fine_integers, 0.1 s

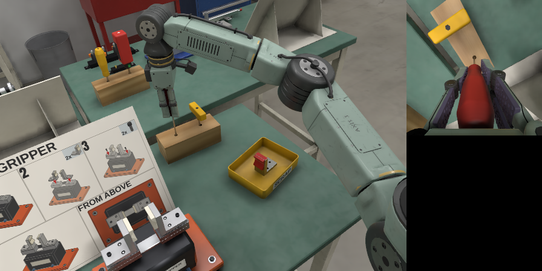R 862 -5 174, 1 -1 -100, -73 68 -1, 25. Base. Camera 249 362 697, 59 -45 -67, -66 -74 -8
86189,-481,17374,-12522,28784,-158,2454,0,0,0

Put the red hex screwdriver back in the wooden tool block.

86190,-481,16974,-12520,28776,-157,1458,-11,0,0
